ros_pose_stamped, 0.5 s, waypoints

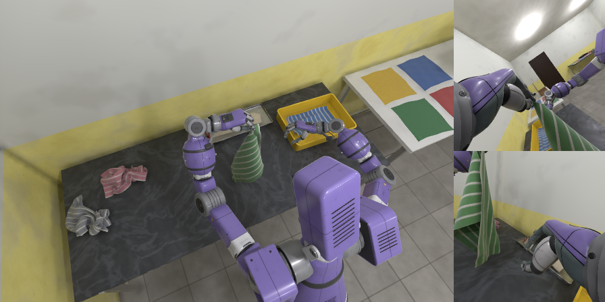R 532 -234 257, 2 57 -82, 78 50 37, 32, tips 15 23 124, 21 70 126, 4 70 125, -12 71 122. L 509 19 524, -8 -67 -74, 9 73 -67, 0, tips 14 -48 123, 22 -53 126, 4 -46 125, -12 -47 121. Base. Camera 47 314 1308, 45 -19 -87, -39 -92 0
right_pose: {position: {x: 0.5322, y: -0.2343, z: 0.2569}, orientation: {x: -0.415, y: -0.859, z: -0.275, w: 0.121}}
right_gripper: {position: 0.0319}
right_thumb: {thumb_x: 0.0148, thumb_y: 0.0233, thumb_z: 0.1239}
right_index: {index_x: 0.0214, index_y: 0.0704, index_z: 0.1256}
right_middle: {middle_x: 0.0037, middle_y: 0.0701, middle_z: 0.1252}
right_ring: {ring_x: -0.0121, ring_y: 0.0711, ring_z: 0.1218}
left_pose: {position: {x: 0.5088, y: 0.0194, z: 0.5244}, orientation: {x: -0.057, y: -0.931, z: 0.360, w: 0.021}}
left_gripper: {position: 0.0000}
left_thumb: {thumb_x: 0.0143, thumb_y: -0.0476, thumb_z: 0.1231}
left_index: {index_x: 0.0217, index_y: -0.0529, index_z: 0.1263}
left_middle: {middle_x: 0.0043, middle_y: -0.0456, middle_z: 0.1251}
left_ring: {ring_x: -0.0124, ring_y: -0.0472, ring_z: 0.1212}
base: {forward: 0.0000, left: 0.0000, turn_left: 0.000}

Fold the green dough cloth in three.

right_pose: {position: {x: 0.5322, y: -0.2342, z: 0.2569}, orientation: {x: -0.415, y: -0.859, z: -0.275, w: 0.121}}
right_gripper: {position: 0.0321}
right_thumb: {thumb_x: 0.0149, thumb_y: 0.0233, thumb_z: 0.1240}
right_index: {index_x: 0.0217, index_y: 0.0706, index_z: 0.1259}
right_middle: {middle_x: 0.0037, middle_y: 0.0702, middle_z: 0.1252}
right_ring: {ring_x: -0.0121, ring_y: 0.0712, ring_z: 0.1219}
left_pose: {position: {x: 0.5062, y: 0.0147, z: 0.4916}, orientation: {x: -0.060, y: -0.931, z: 0.360, w: 0.022}}
left_thumb: {thumb_x: 0.0198, thumb_y: -0.0805, thumb_z: 0.1030}
left_index: {index_x: 0.0189, index_y: -0.0287, index_z: 0.1142}
left_middle: {middle_x: 0.0052, middle_y: -0.0354, middle_z: 0.1190}
left_ring: {ring_x: -0.0124, ring_y: -0.0481, ring_z: 0.1211}
base: {forward: -0.0001, left: 0.0000, turn_left: 0.000}
